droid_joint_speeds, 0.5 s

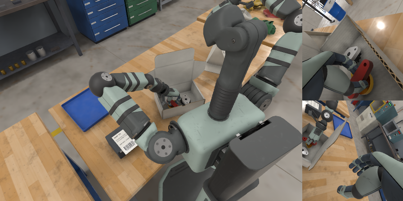R joints 170 38 27 76 60 -74 -106, 439 -308 363, -1 0 -100, 50 86 0, 44, tips 12 12 105, 18 68 105, 3 68 105, -11 68 102. L joints 121 22 54 121 18 -9 -81, 364 -28 33, 0 -1 -100, 3 100 -1, 25, tips 18 -18 105, 21 -55 105, 9 -55 105, -8 -36 47. Torso joints 616. Base. Camera -174 327 814, 60 -25 -76, -45 -89 -7

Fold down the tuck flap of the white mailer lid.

[0.00, 0.00, 0.00, 0.00, 0.00, 0.00, 0.00, 0.45, 0.000, 0.000, 0.000, 0.000, 0.000, 0.000, 0.000, 0.000, 0.000, 0.000, 0.000, 0.000, 0.33, 0.08, 0.15, 0.00, 0.08, -0.33, 0.23, 0.54, -0.008, 0.010, -0.001, -0.001, -0.018, 0.001, -0.006, -0.019, -0.001, 0.000, 0.002, 0.008, 0.000, 0.000, 0.000, 0.000]
